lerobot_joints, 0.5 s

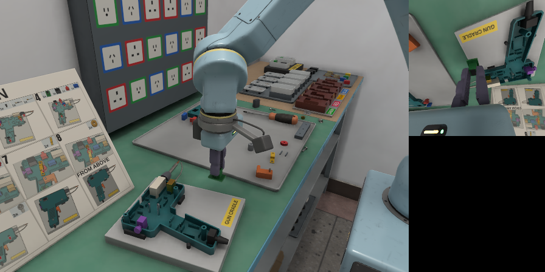R joints -23 27 17 112 -24 50 27, 432 267 103, 0 0 -100, -10 99 0, 12. Torso joints 411. Base. Camera 200 674 414, 48 -75 -46, -84 -55 1
{"j1.pos": -23.0, "j2.pos": 27.0, "j3.pos": 16.6, "j4.pos": 111.8, "j5.pos": -24.3, "j6.pos": 50.1, "j7.pos": 27.0, "grip.pos": 17, "t1.pos": 411.0, "forward.pos": 0.0, "left.pos": 0.0, "turn_left.pos": 0.0}

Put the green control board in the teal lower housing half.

{"j1.pos": -33.6, "j2.pos": 35.0, "j3.pos": 17.2, "j4.pos": 100.9, "j5.pos": -28.2, "j6.pos": 53.9, "j7.pos": 30.0, "grip.pos": 12, "t1.pos": 411.1, "forward.pos": 0.0, "left.pos": 0.0, "turn_left.pos": 0.0}
